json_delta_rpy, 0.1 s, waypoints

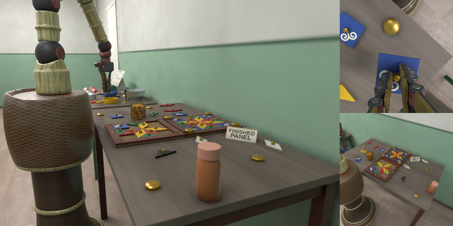R 208 411 156, 0 1 -100, -88 48 1, 12. Base. Camera 524 -1207 371, 6 97 -23, 100 -6 0

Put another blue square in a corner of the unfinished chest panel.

{"arm": {"position": {"x": 17.9, "y": -24.2, "z": 12.2}, "rotation": {"roll": -0.5, "pitch": -0.2, "yaw": 2.2}, "grip": 0.00}, "base": {"forward": -0.2, "left": 0.2, "turn_left": 0.0}}
